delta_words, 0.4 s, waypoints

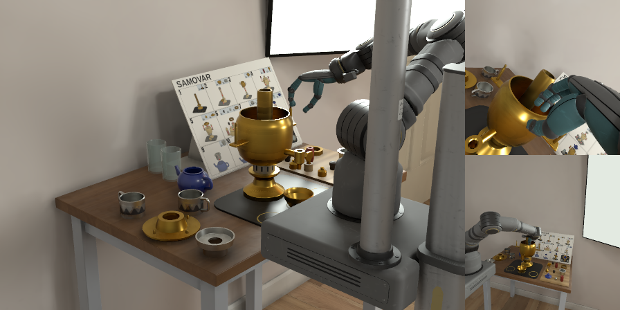R 166 474 1637, -38 92 -5, -85 -33 41, 23, tips 13 22 104, 20 58 105, 5 58 105. Base. Camera 730, 0 35 94, 100 1 0

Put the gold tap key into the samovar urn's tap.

R right 67 down 99 away 108 tipaway 4 cw 12 tipright 7 open 1t500499500i500499500m500500501
